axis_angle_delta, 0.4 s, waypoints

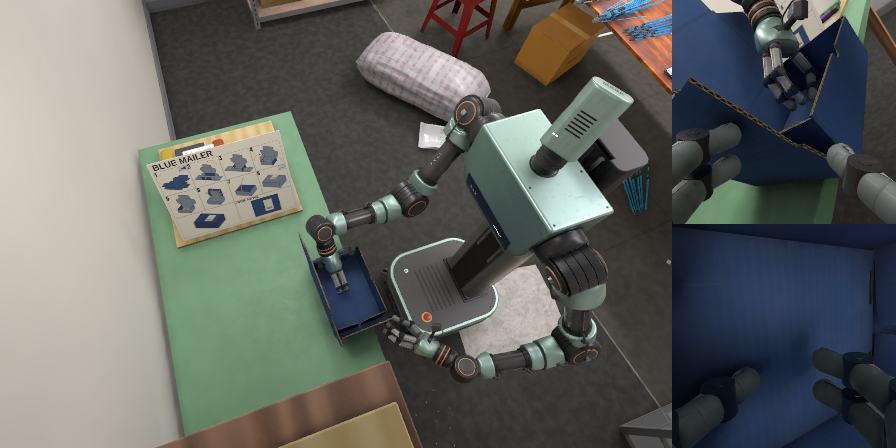R 539 -12 790, -10 56 -82, 0 83 56, 34, tips 0 -25 144, 12 27 147, -12 27 147. L 436 169 847, 58 -80 -14, -62 -33 -72, 56, tips 0 37 145, 12 -36 146, -12 -37 146. Base. Camera 695 320 2038, -16 -40 -90, -94 33 2

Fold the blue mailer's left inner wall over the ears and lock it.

right position: -0.3 -0.1 -1.3; rotation: 0.11 0.99 -0.12 0.9; gripper: 6.2; thumb: 0.0 -2.8 0.3; index: 0.0 0.0 0.0; middle: 0.0 0.0 0.0
left position: 0.1 -0.4 0.1; rotation: -0.34 0.68 -0.65 1.5; gripper: 5.8; thumb: 0.0 0.0 0.0; index: 0.0 -0.2 0.0; middle: 0.0 0.1 0.0
base: 0.0 0.0 0.0
